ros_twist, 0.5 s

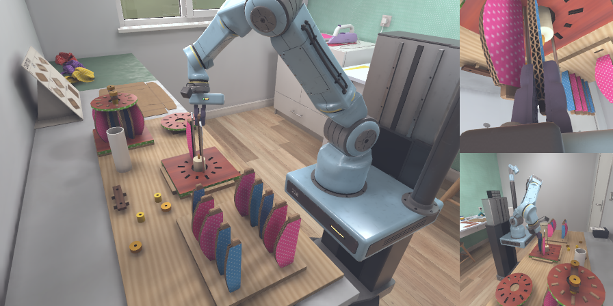R 408 -281 163, 19 34 -92, -87 50 0, 7. Base. Camera 677 475 540, -38 -76 -53, -89 45 0

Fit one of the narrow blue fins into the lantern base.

twist: {linear: {x: 0.000, y: 0.000, z: -0.027}, angular: {x: 0.00, y: 0.00, z: 0.00}}
gripper: {position: 0.004}
cmd_vel: {linear: {x: 0.000, y: 0.000}, angular: {z: 0.000}}
